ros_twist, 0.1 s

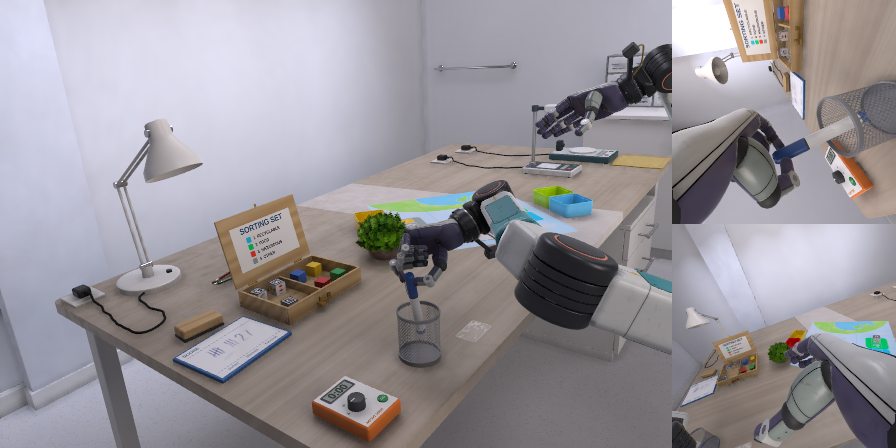R 575 -150 375, 37 71 -59, 87 -49 -4, 93, tips 15 -10 122, 21 103 119, 4 105 123, -13 105 119, -28 101 98. L 682 282 168, -8 86 -51, -100 -9 0, 0, tips 19 -34 104, 18 -61 104, 7 -32 70, -8 -29 64, -17 -31 57. Camera 198 1000 585, 63 -71 -32, -76 -64 -8

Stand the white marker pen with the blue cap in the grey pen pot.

right_twist: {linear: {x: 0.000, y: 0.000, z: 0.000}, angular: {x: 0.00, y: 0.00, z: 0.00}}
right_gripper: {position: 0.093}
right_thumb: {thumb_x: 0.000, thumb_y: 0.000, thumb_z: 0.000}
right_index: {index_x: 0.000, index_y: 0.000, index_z: 0.000}
right_middle: {middle_x: 0.000, middle_y: 0.000, middle_z: 0.000}
right_ring: {ring_x: 0.000, ring_y: 0.000, ring_z: 0.000}
right_little: {little_x: 0.000, little_y: 0.000, little_z: 0.000}
left_twist: {linear: {x: -0.006, y: 0.007, z: -0.110}, angular: {x: 0.00, y: 0.00, z: 0.00}}
left_gripper: {position: 0.000}
left_thumb: {thumb_x: 0.000, thumb_y: 0.000, thumb_z: 0.000}
left_index: {index_x: 0.000, index_y: 0.000, index_z: 0.000}
left_middle: {middle_x: 0.000, middle_y: 0.000, middle_z: 0.000}
left_ring: {ring_x: 0.000, ring_y: 0.000, ring_z: 0.000}
left_little: {little_x: 0.000, little_y: 0.000, little_z: 0.000}
